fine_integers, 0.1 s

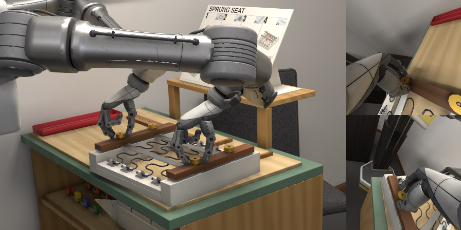R 528 -186 108, 0 0 -100, -74 67 0, 31, tips 15 27 134, 26 74 135, 7 74 135, -11 44 71. L 500 135 110, 1 0 -100, 80 -59 1, 30, tips 15 -27 134, 26 -74 135, 7 -74 135, -11 -44 71. Base. Camera -288 -1266 592, 55 79 -26, 81 -58 -5
52763,-18592,10838,-12752,28681,-39,3055,1469,2713,13440,2564,7370,13549,718,7406,13515,-1095,4359,7126,50048,13521,11006,28018,14138,111,3017,1474,-2740,13429,2552,-7383,13537,673,-7371,13524,-1100,-4371,7143,0,0,0

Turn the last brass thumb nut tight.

52746,-18583,10876,-12747,28676,-41,3063,1493,2699,13427,2566,7363,13550,713,7435,13584,-1097,4358,7136,49973,13504,11030,23655,20583,16,3002,1438,-2691,13413,2557,-7400,13540,672,-7437,13503,-1099,-4377,7082,-6,-3,1
